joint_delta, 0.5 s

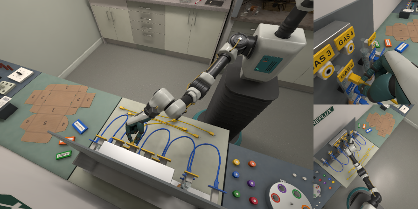R joints 64 23 60 -8 -72 77, 698 -515 1093, 64 12 -75, 19 -98 0, 0, tips 15 39 124, 16 57 125, 6 44 64, -10 41 57, -22 41 51. Torso joints 313. Base. Camera 860 -322 1679, -52 -24 -82, -36 93 -4

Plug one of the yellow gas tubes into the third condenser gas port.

R488504529506482501502t501493500i500504499m500500503r499500505l501498506 B500500502
